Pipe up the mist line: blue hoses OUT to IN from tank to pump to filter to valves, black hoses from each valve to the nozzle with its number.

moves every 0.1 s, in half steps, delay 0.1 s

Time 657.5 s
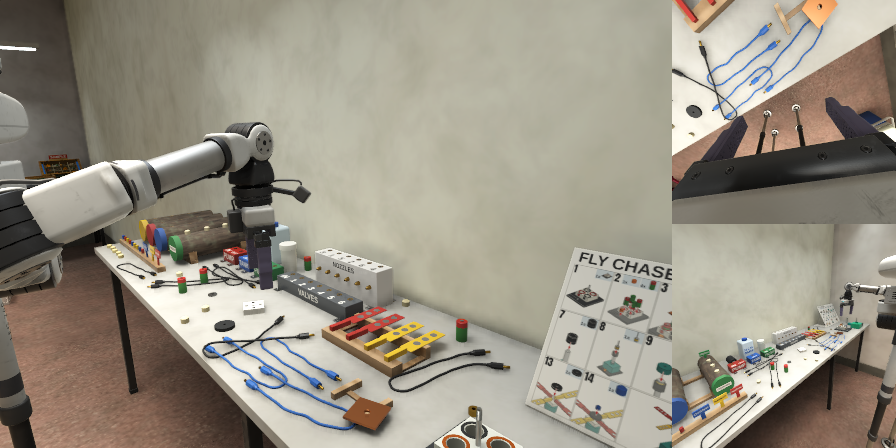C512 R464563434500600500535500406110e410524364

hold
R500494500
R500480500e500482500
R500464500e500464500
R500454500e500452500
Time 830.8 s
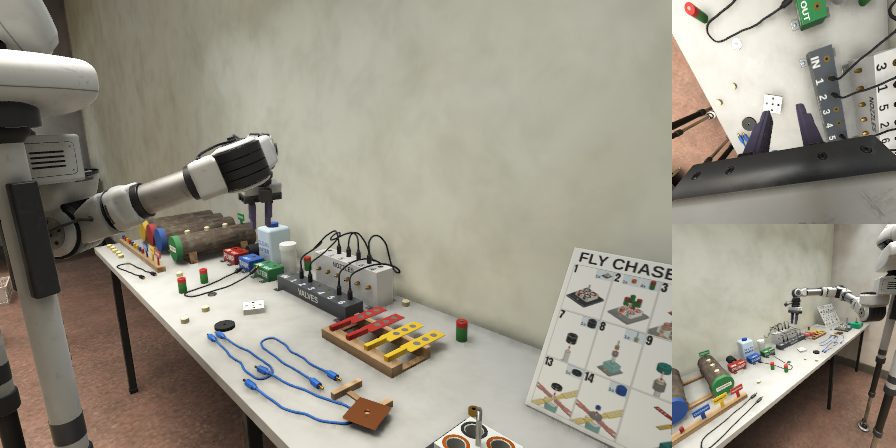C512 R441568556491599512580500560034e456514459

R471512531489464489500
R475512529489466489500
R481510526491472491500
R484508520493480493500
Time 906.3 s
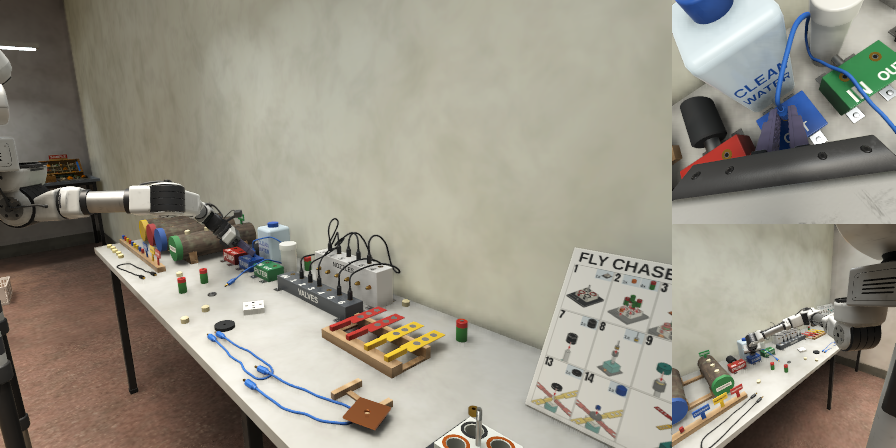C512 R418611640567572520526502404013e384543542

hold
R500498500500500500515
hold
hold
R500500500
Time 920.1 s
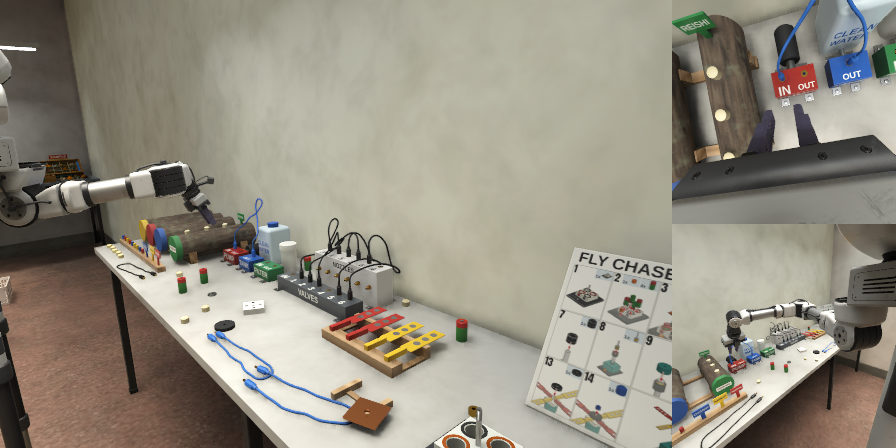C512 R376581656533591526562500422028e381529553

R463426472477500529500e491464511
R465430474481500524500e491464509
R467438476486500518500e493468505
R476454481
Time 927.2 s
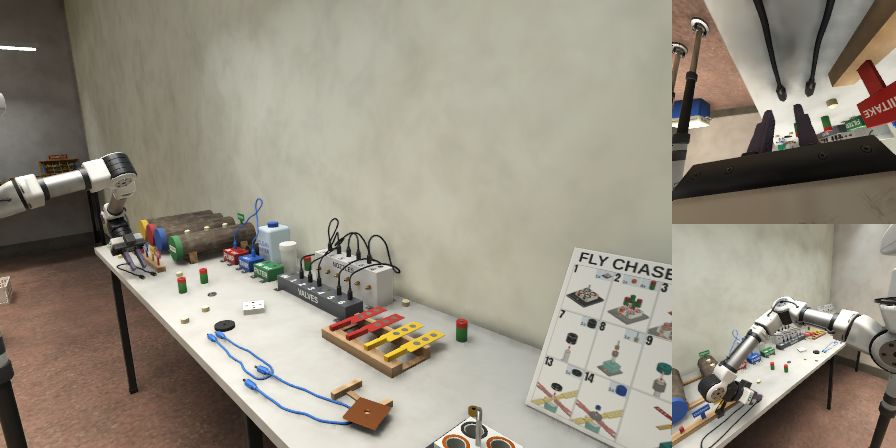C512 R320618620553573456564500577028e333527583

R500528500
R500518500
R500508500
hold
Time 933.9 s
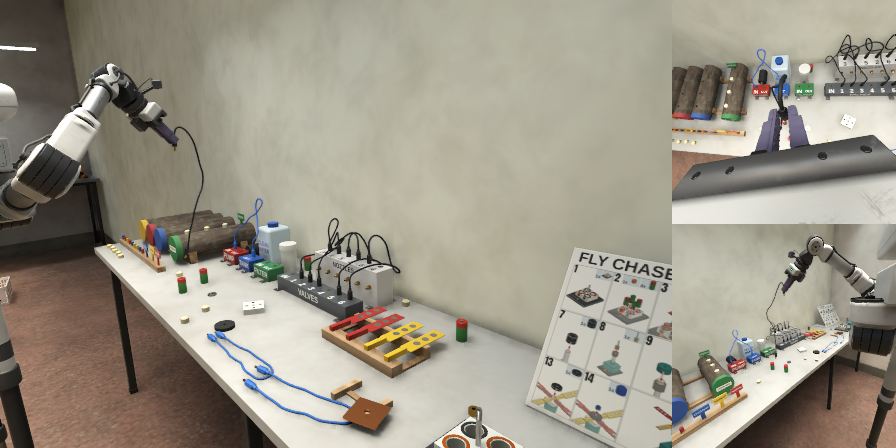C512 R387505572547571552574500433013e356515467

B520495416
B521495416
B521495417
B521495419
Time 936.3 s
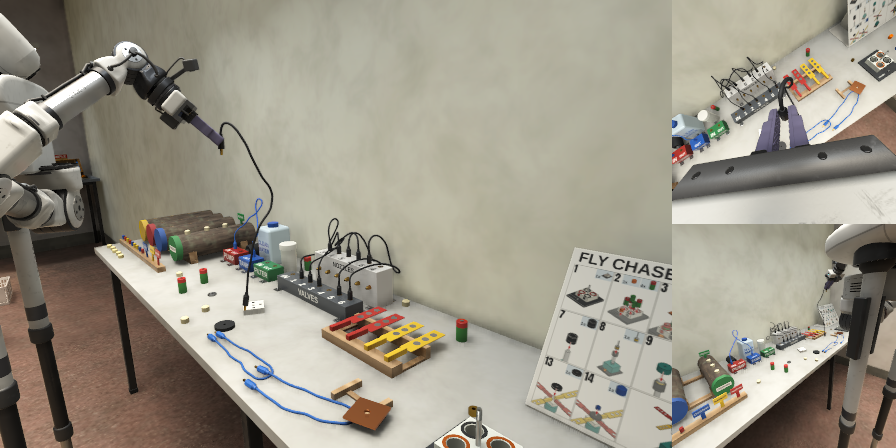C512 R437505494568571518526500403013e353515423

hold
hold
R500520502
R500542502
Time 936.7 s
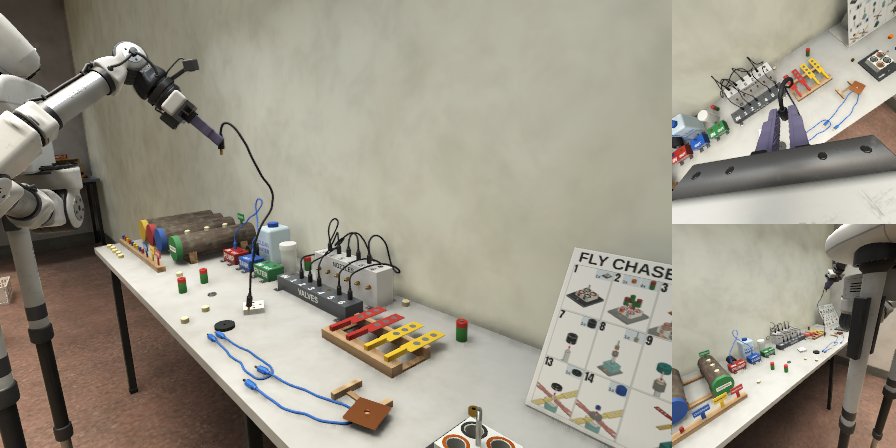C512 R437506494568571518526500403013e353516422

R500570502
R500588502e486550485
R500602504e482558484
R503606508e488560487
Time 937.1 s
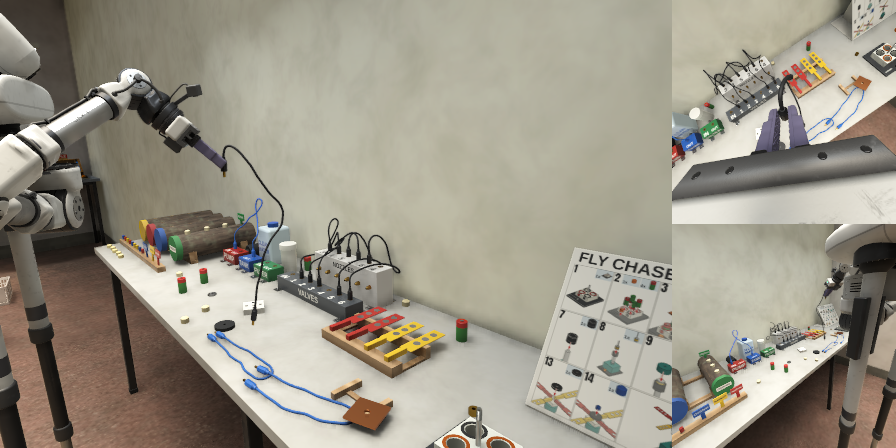C512 R437523494569570518526500403013e351526420

R514604518500498500500e501556492
R530598531e520542500
R543590543
R552580552500500498500
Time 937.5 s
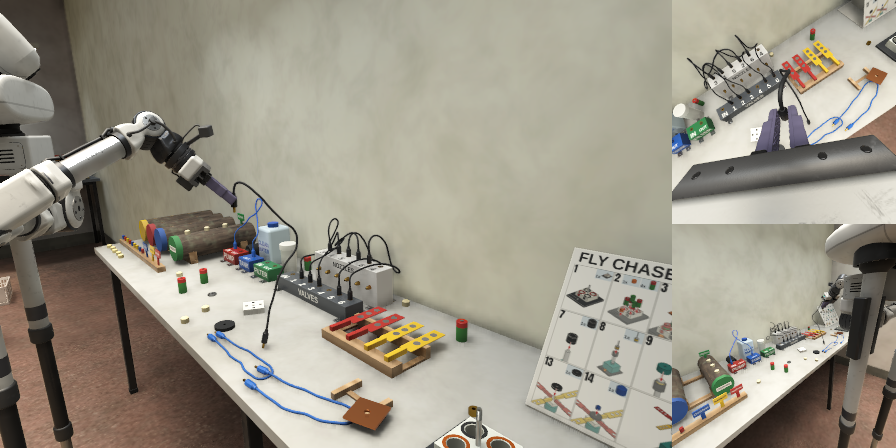C512 R443543500568570519527500404013e355535419

R557574556
R559572558e574520530
R561572557e572520530
R561570557502500498500
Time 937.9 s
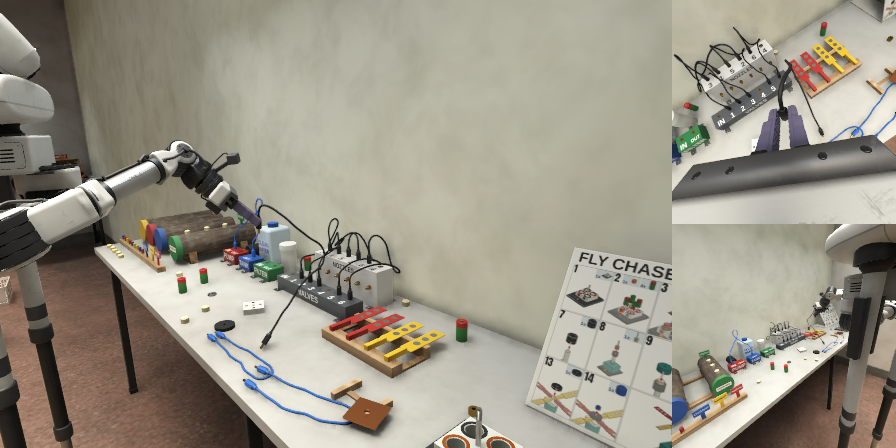C512 R454558512569570519527500404013e369540425

R561570557
R561572557e567532543
R561572557500500498500e564528545
R561572557e562532549
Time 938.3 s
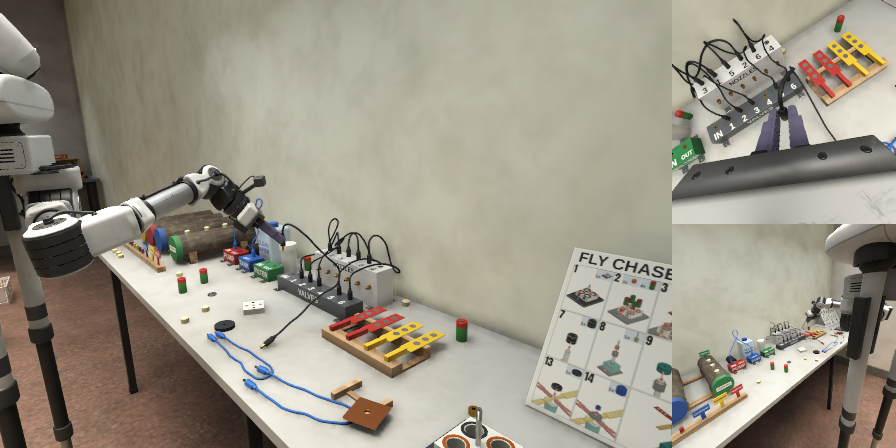C512 R466572523569569519527500404013e383546433

R561570557e558540552
R561572555500502498500e557538556
R561570557
R561570555
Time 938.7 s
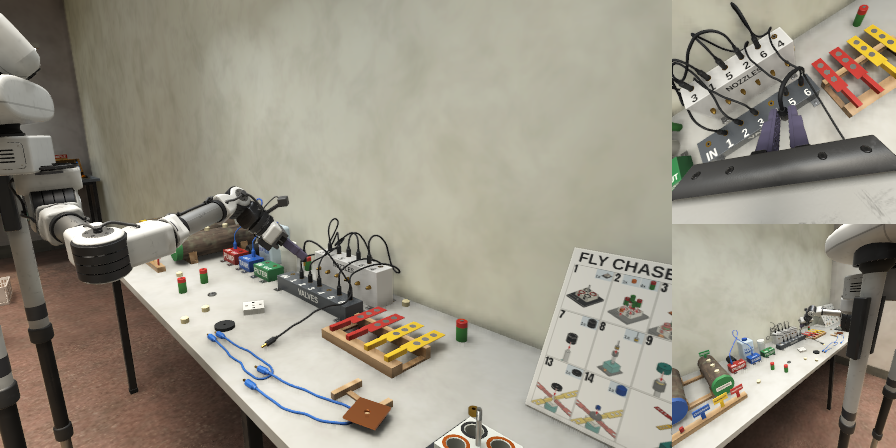C512 R478587535570568519526500404013e394554444

R558568552500500498500
R554562548e536528554
R543548539
R531532527
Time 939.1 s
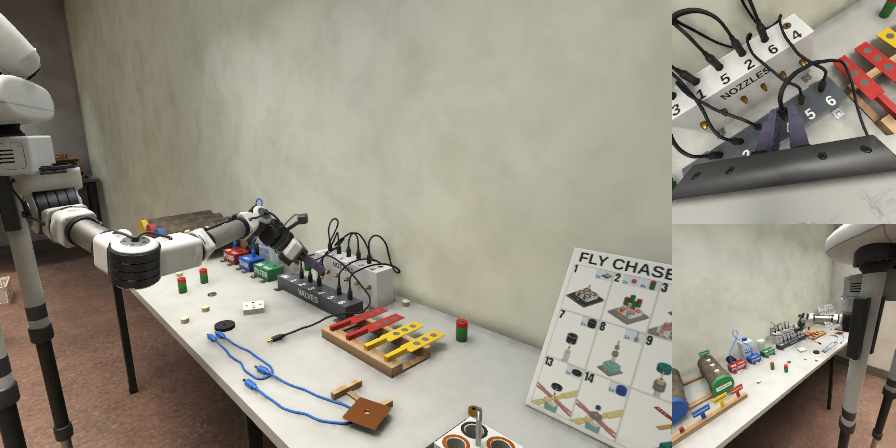C512 R489600545571568519526500404013e402560455

R518518512
hold
hold
hold
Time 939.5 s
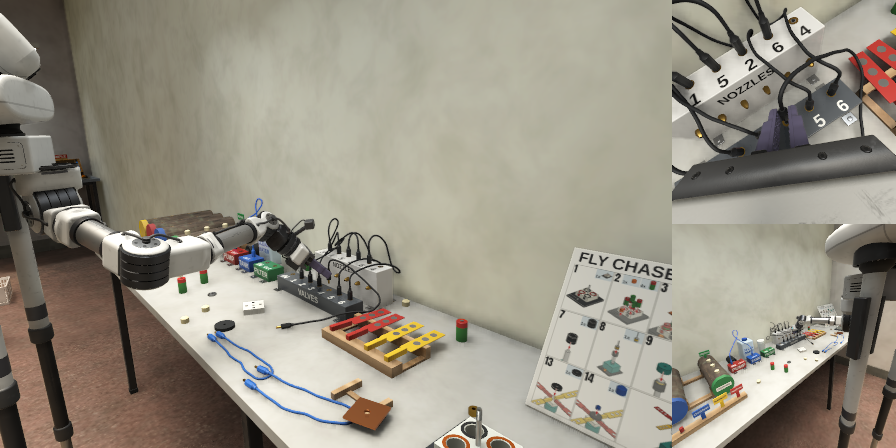C512 R491602547571568519526500404013e403561457

hold
R500508502498500498500
R500516504496500496500
R498520504
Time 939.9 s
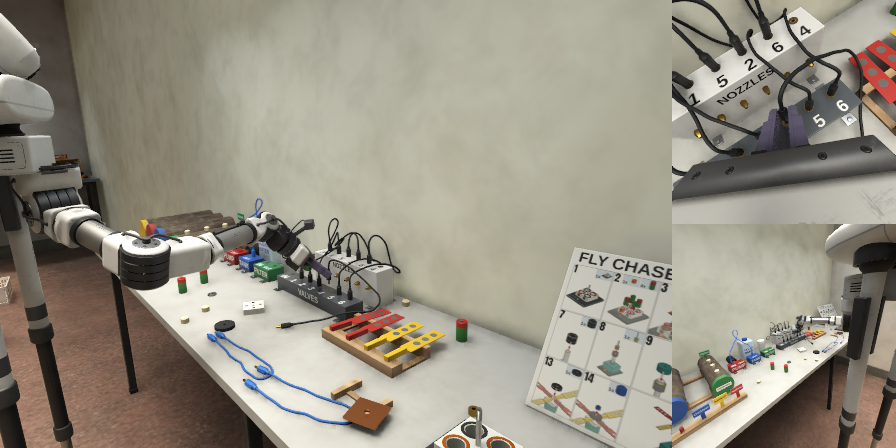C512 R491603547572567518526498404013e403562458

R500518502
R500516500
R500514500
R498510500
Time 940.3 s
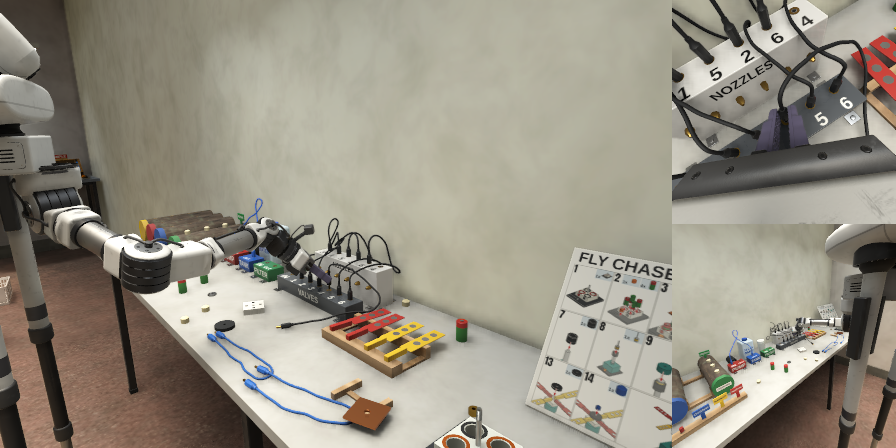C512 R491607547572567518526497404013e403564458

R500510500
R500510500
R500510500
R500510500498500502500
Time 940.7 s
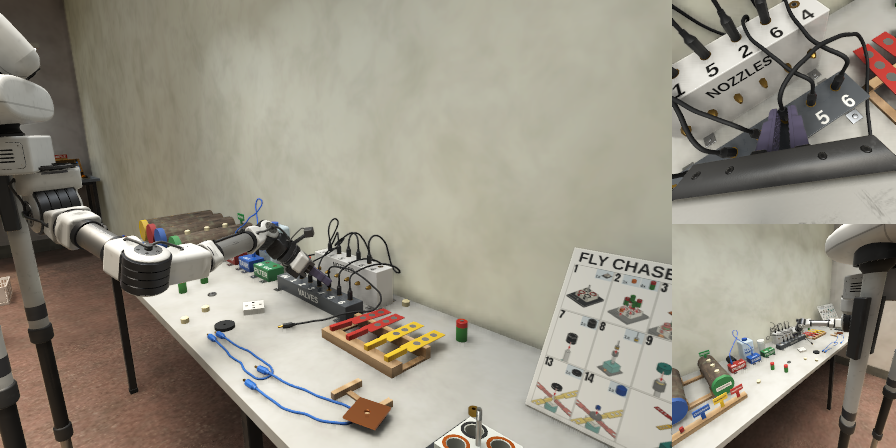C512 R491608547572567518526498404013e403565458

hold
hold
hold
R500520500498500504500
R500532500499500506500e503502506
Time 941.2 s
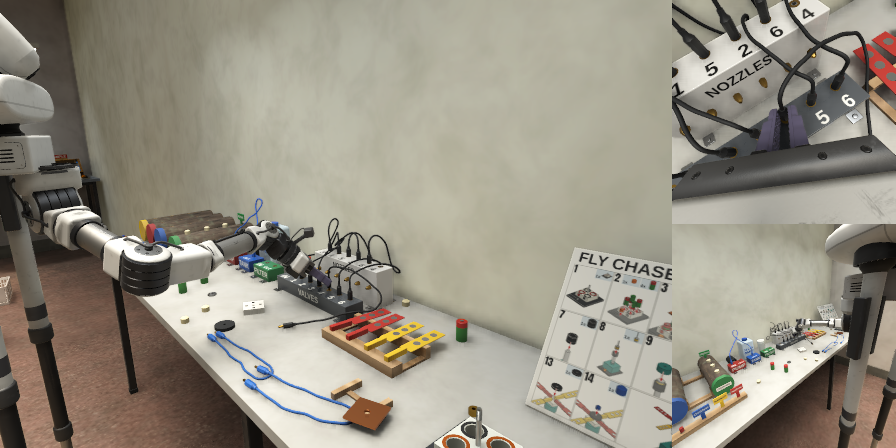C512 R491608547572567518526497404013e403565459

R498542500e503504508
R498546500497500508500e503508508
R498552500e503512510
R500556498495502513500
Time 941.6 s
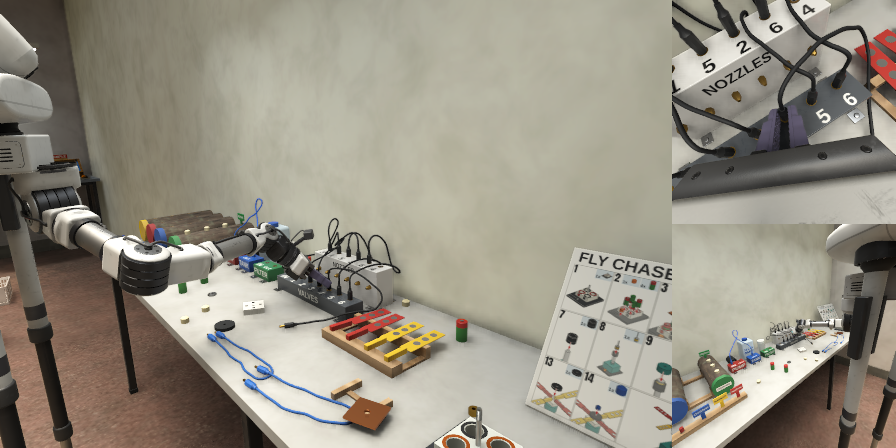C512 R491609547572567518527497404013e403566459

R500554498
R500546498
R500532500497500510500
R500516500499500508500
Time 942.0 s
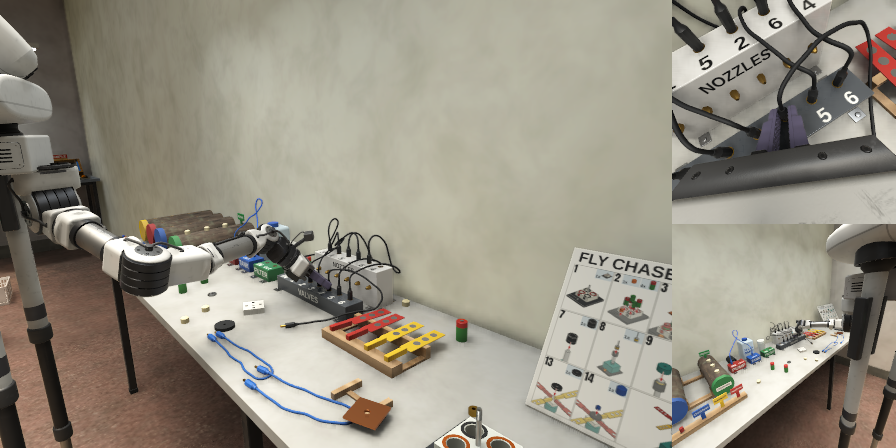C512 R491610547572567518526497404013e403566459

R500506500499500506500
R500498500500500504500
R500496500500500502500
hold
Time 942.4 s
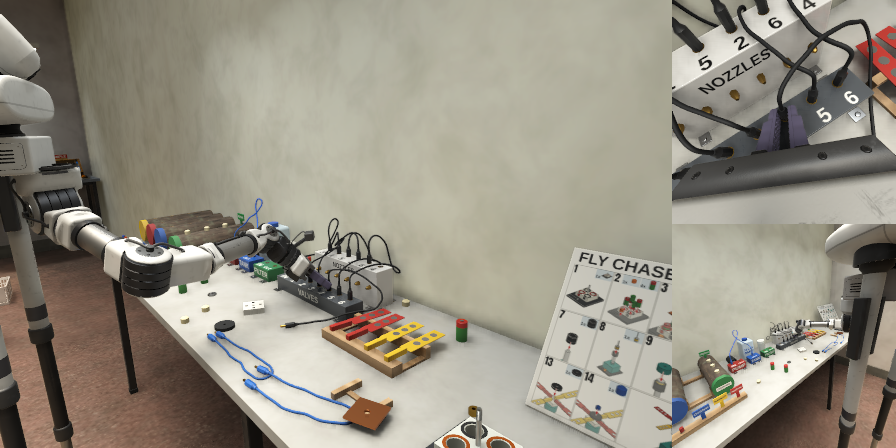C512 R491610547571568518526497404013e403566459

hold
R500496500500500500515
R500498500
hold
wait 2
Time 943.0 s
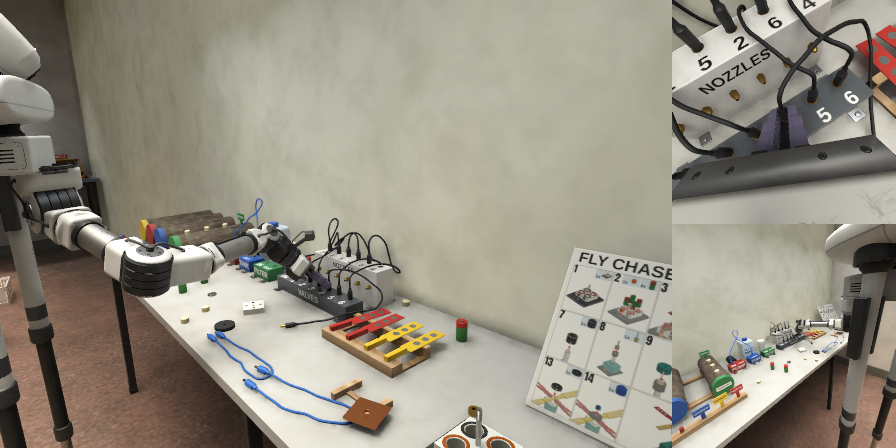C512 R491610547571568518526497404025e403566459

R498498498500500500504
R485486496502500502500
R471470491504500504500e489484477
R456458483501500512500e491468473
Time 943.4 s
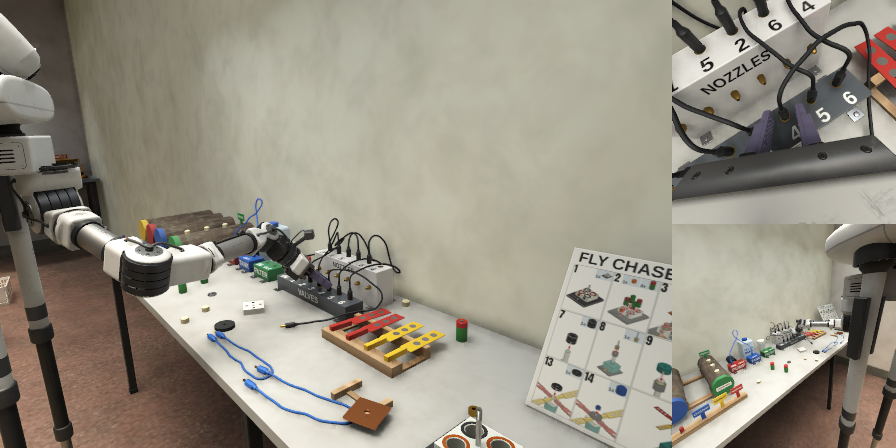C512 R489608547571568518526498404032e402565457

R451456475496500521500e495452472
R456466471494500531500
R468480467490500537500
R478490464489500542500
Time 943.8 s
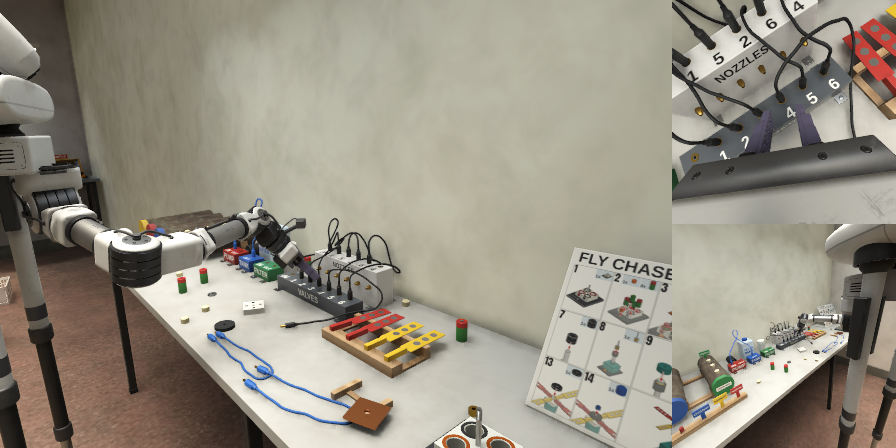C512 R480600542560579516526500404032e401555453

R482494464489500542500
R486498463488500540500
R488500463488500540500
R488500463488500540500e516474520
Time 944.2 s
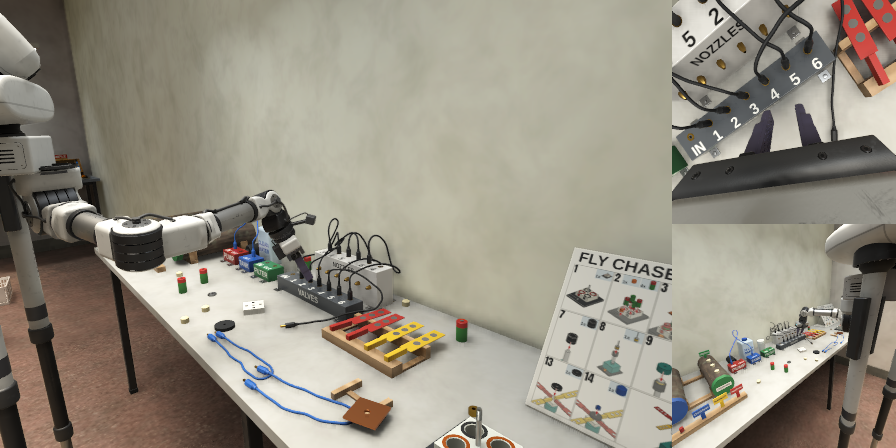C512 R477600534535593510527500404032e404549455

R487500461490502539500e517478522
R487502461490502539500e517480524
R487502461488500540500
R487502461488500540500
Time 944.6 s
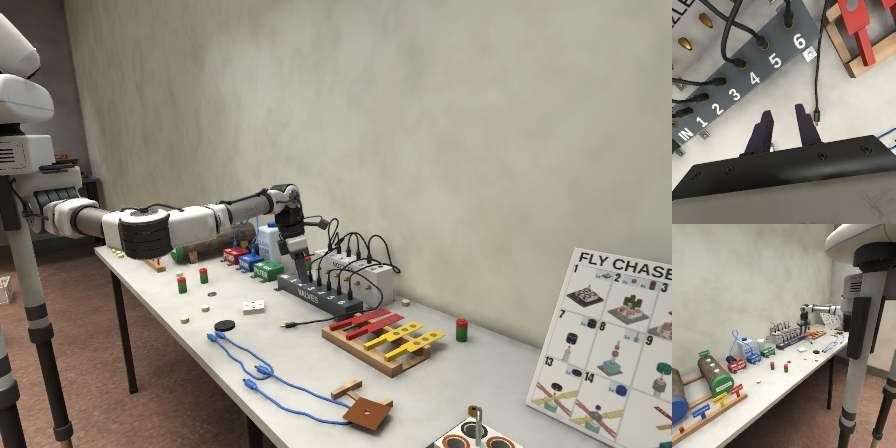C512 R474599527509600503526500403032e408545460

R487502461488500540500
R487504461488500540500
R487504461488500540500e521490542
R488506463488500540500e519478544
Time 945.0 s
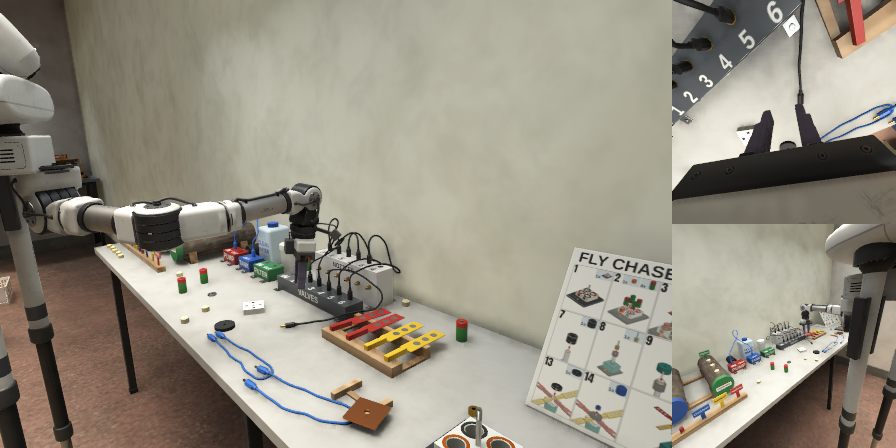C512 R472600519481598495526500404032e412544467

R485508461488500538500e521472546
R485512459490500535500e519482544
R483518458492500531500
R482526464493500523500e508498519
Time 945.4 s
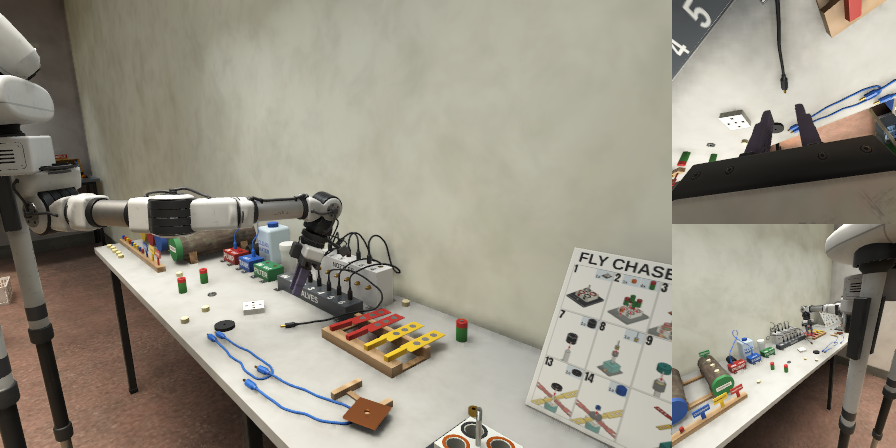C512 R469602511456589488526500403032e415541476

R483532474495500513500e503492506
R490522485
Re500490502
hold
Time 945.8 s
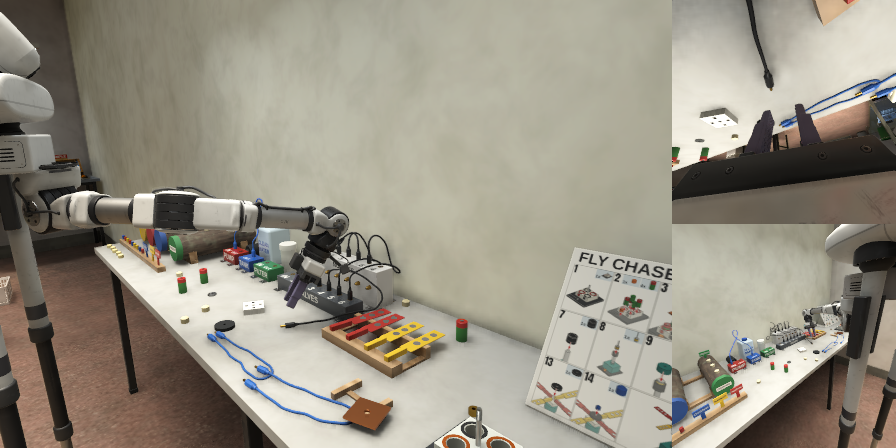C512 R466607506449585486526500403032e415540476

hold
hold
hold
B501495505
B503486513
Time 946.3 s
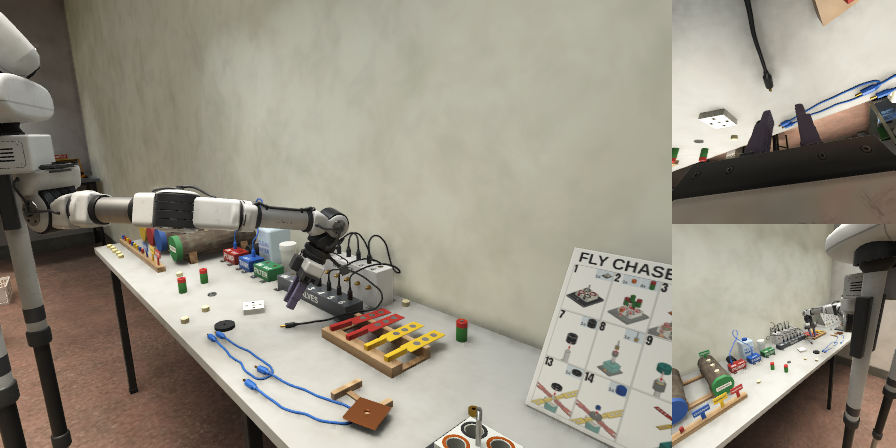C512 R466607506449585486526500403032e416540477

B506476522
B508469529
B510464533
B510464534
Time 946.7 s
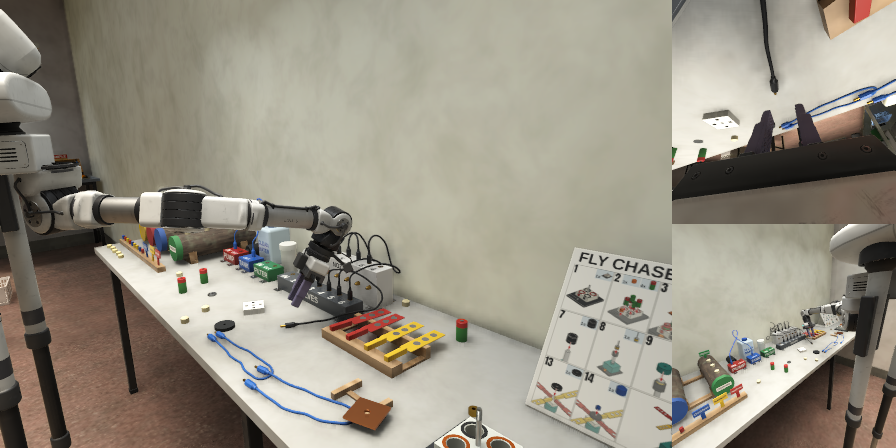C512 R470607510450585483532500405032e423540478

B509466531
B507473525
B505481517
B502491508
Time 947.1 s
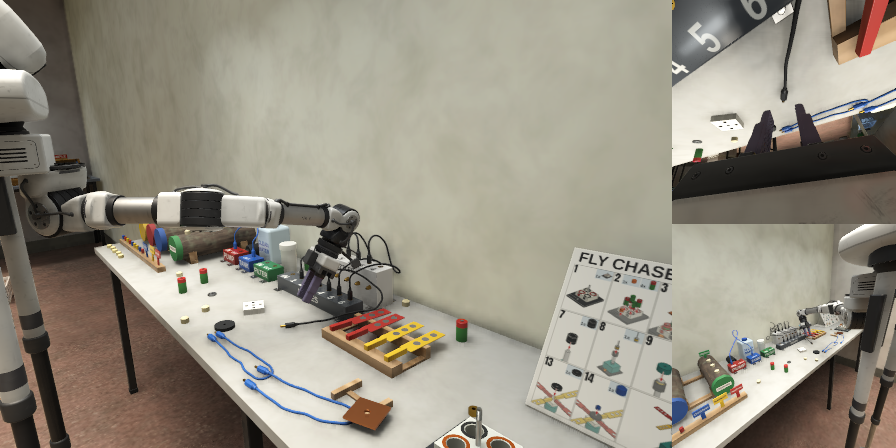C512 R475607515452585479540500408032e430540479

hold
hold
hold
hold
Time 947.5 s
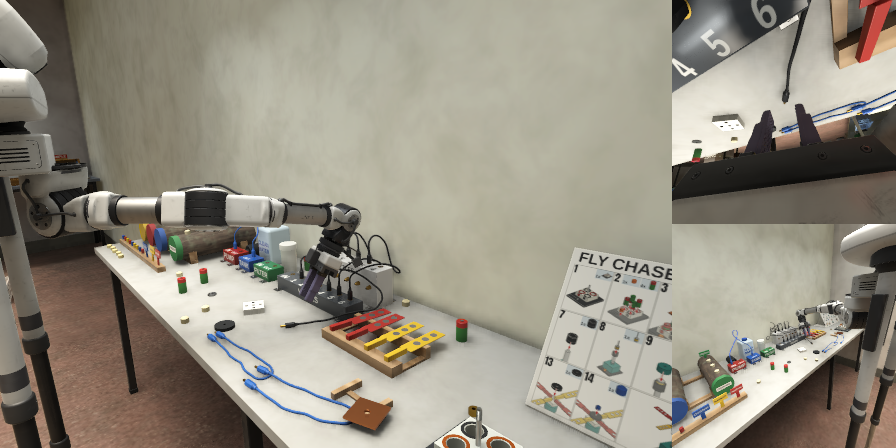C512 R476607516452585478541500409032e430540479

hold
hold
R489510495498506502496
R479524488498514504500
R470532481497524508500
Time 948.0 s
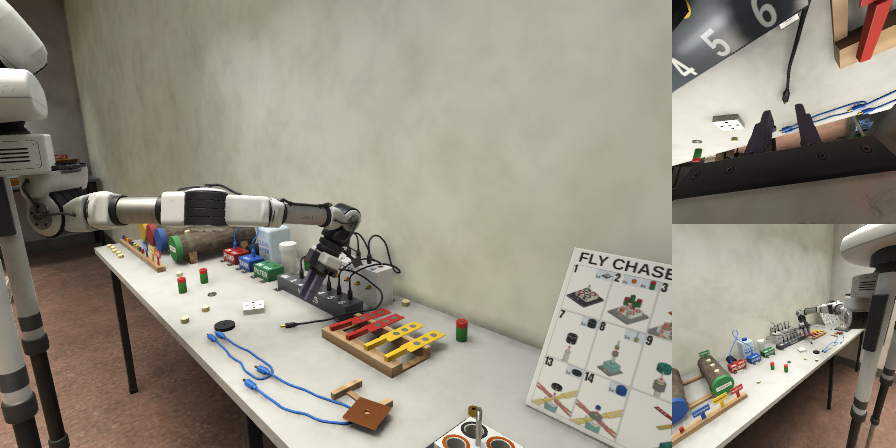C512 R474608516451584479538500408032e430541477

R468534482497530510500
R468538484497532512500
R472542485497530512500
R481542490499520508500
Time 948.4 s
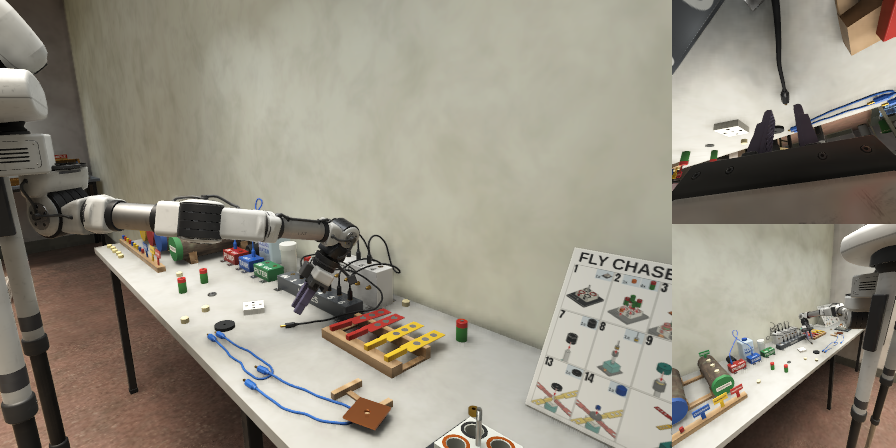C512 R468615512441580489519500402028e428547471

R489538493e495518493
R494530499e500508502
R498520498500500500500
hold
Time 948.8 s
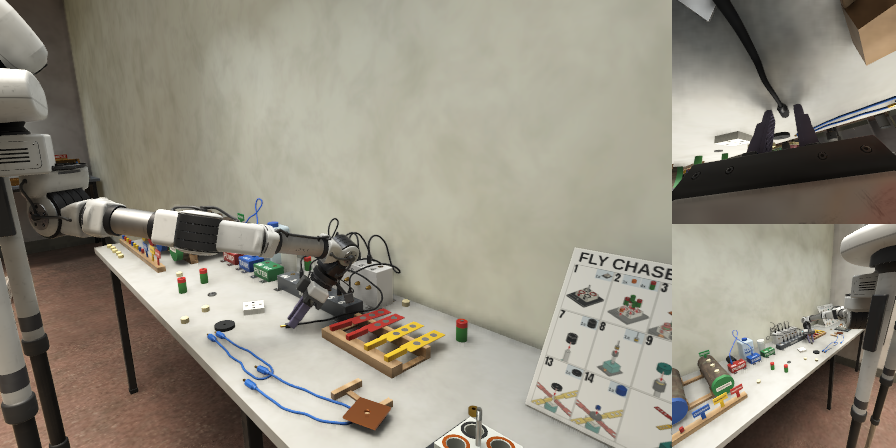C512 R466622511439579492513500401028e428550471

R500504500
hold
R500502500500500500472
hold
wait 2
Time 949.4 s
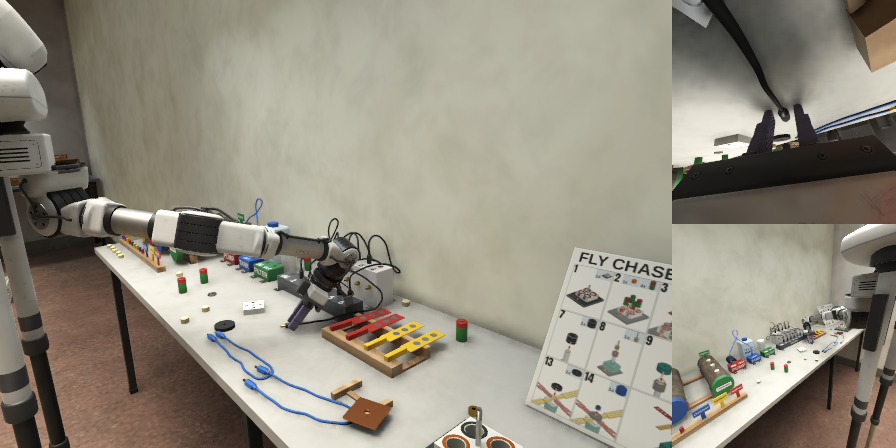C512 R466623511439579492513500401021e428551471

hold
hold
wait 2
R500482500
R500460500
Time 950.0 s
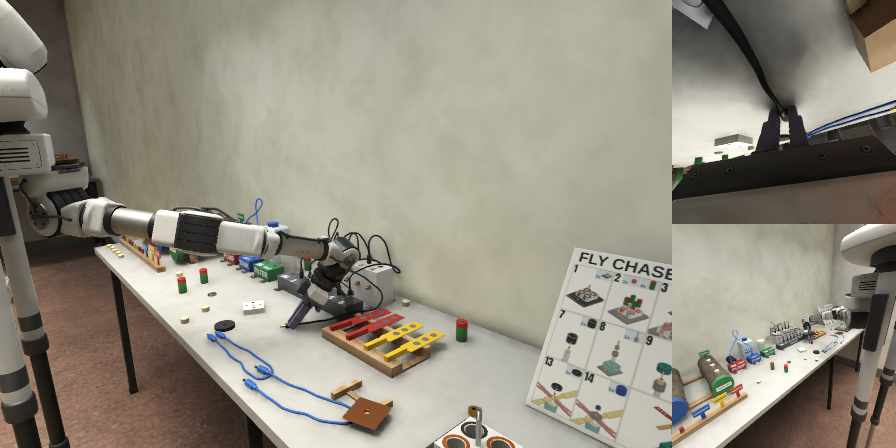C512 R466622511439579492513500401013e428550470

R504430504500498496500
R511410505501498492500e500432486
R517402508504494481500e498408484
R521406512505490473500e489410477
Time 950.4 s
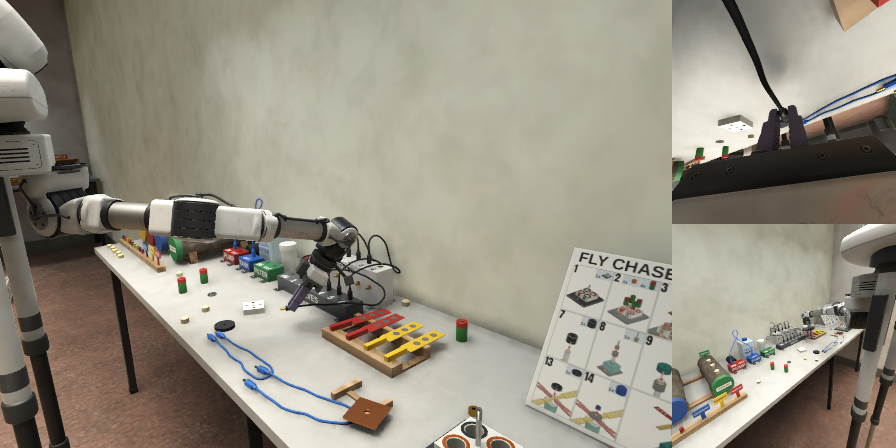C512 R468606512444582492515500401013e427538467

R522418514506488467500e485424472
R522430514508488465500
R526438513508486465500
R530442515508486465500
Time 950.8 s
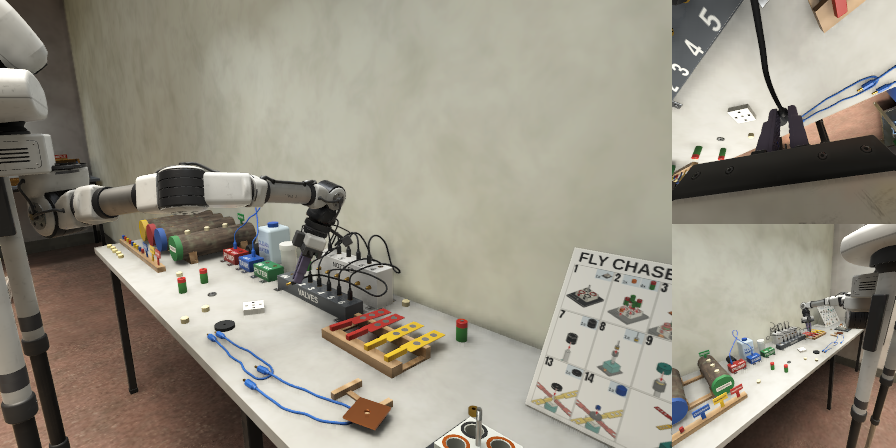C512 R472591514466594492524500403013e424524461

R536446518510486465500
R541452521512488464500
R547458523512488464500
R549464526512486464500
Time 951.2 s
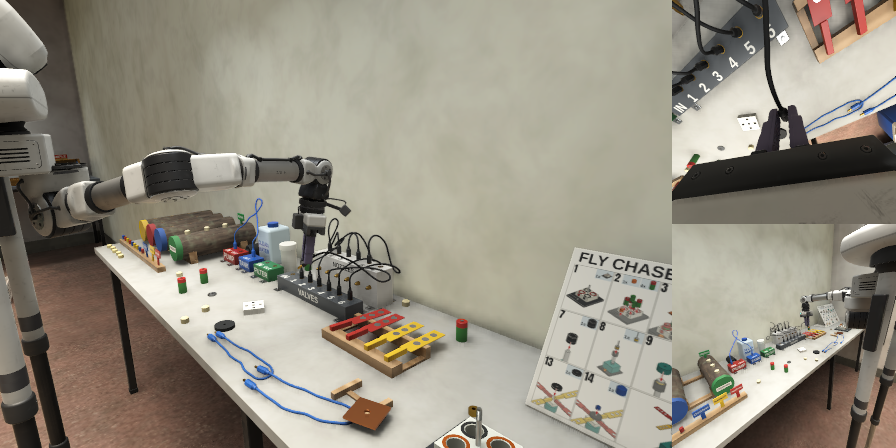C512 R480581518491600497532500405013e421518458

R554472528514486464500
R556476530514488464500
R558482530516488466500
R558484530516486466500
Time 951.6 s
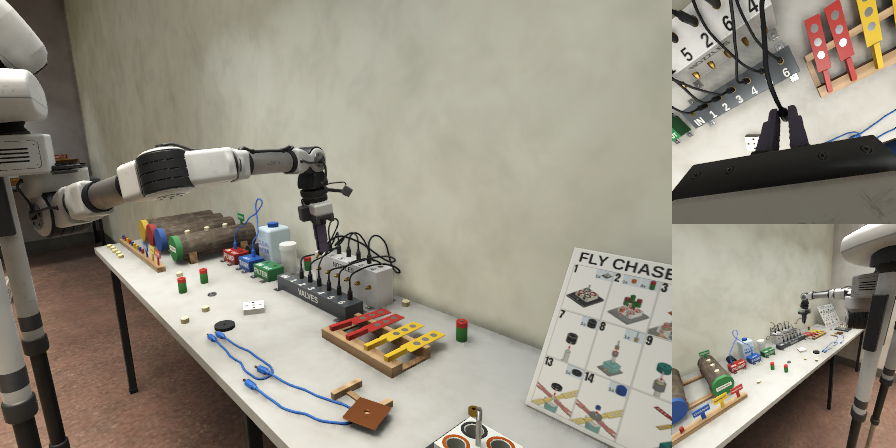C512 R491576525515599507541500409013e420518455

R560488529516486466500e497510488
R560488529516488466500
R558490530518488466500
R558490532520486467500
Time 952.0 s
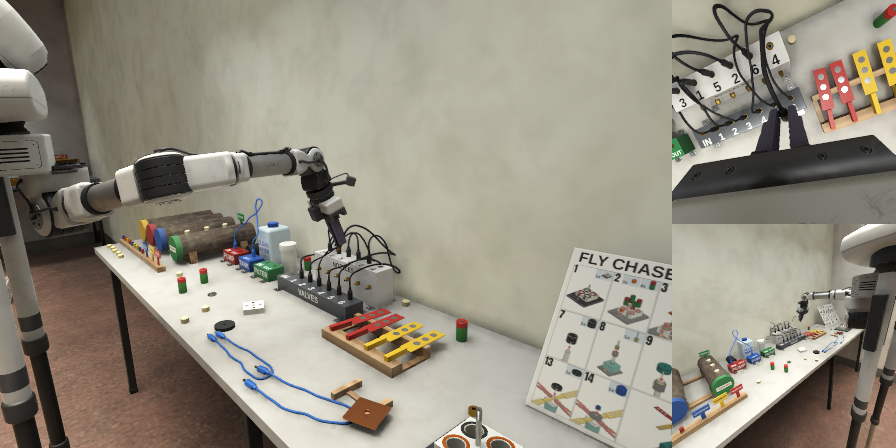C512 R503573530536591520549500413013e419521453

R558492532520486467500
R560492531520488467500e503534494
R564504533520488467500e508544501
R569518536521488469500e511554509
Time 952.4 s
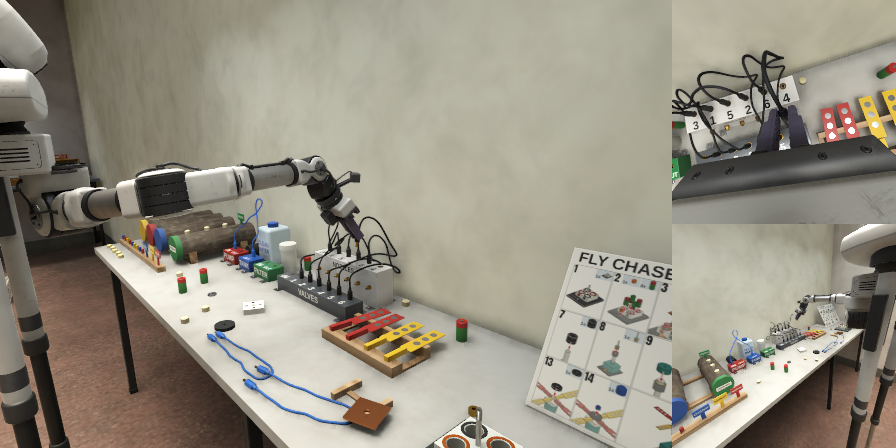C512 R516572537552577536557500418013e420529452

R565542539517490476500e519564524
R555558538512492484500e520562532
R540560530507496491500e516546530
R524546519
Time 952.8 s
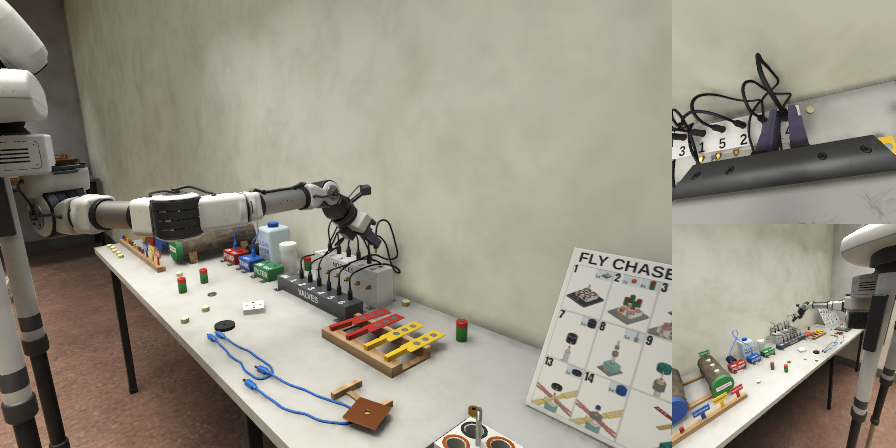C512 R527582544559566546562500421013e424540458

R511528509
hold
R500502500
hold
